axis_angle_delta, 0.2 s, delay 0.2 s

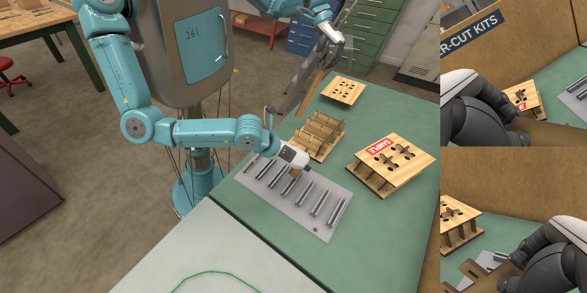R 528 -40 1069, 2 61 -79, 100 -3 0, 0, tips 15 39 124, 21 54 125, 5 55 125. L 419 281 1205, 8 -29 -95, -99 7 -11, 1, tips 15 -37 124, 22 -53 125, 5 -53 125. Base. Camera 622 -494 1587, -45 49 -74, 75 66 -2

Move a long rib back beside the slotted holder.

right position: 0.0 -2.0 -1.2; rotation: 1.00 0.00 0.02 8.5; gripper: 0.0; thumb: 0.2 2.1 -0.9; index: -0.1 -1.4 -0.6; middle: 0.0 -0.7 -0.3
left position: 0.0 0.0 0.0; gripper: 0.0; thumb: 0.1 -1.9 -0.8; index: -0.1 0.9 -0.4; middle: 0.0 0.8 -0.4
base: 0.0 0.0 0.0
